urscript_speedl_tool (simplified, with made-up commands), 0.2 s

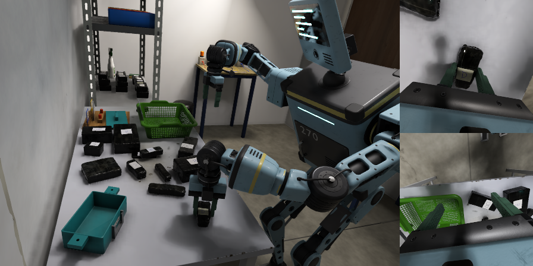R 90 367 1188, 0 100 0, 42 0 -91, 110. L 74 574 661, 0 100 0, 100 0 -1, 44. Base. Camera 1343, 4 41 91, 99 -11 0

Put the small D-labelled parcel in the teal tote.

right: speedl(in_tool([0.000, 0.000, 0.000, 0.00, 0.00, 0.00]), a=5)
right: rq_move(0)
left: speedl(in_tool([-0.014, 0.006, -0.124, 0.00, 0.00, 0.00]), a=5)
left: rq_move(160)
set_base([0.000, 0.000, 0.00])
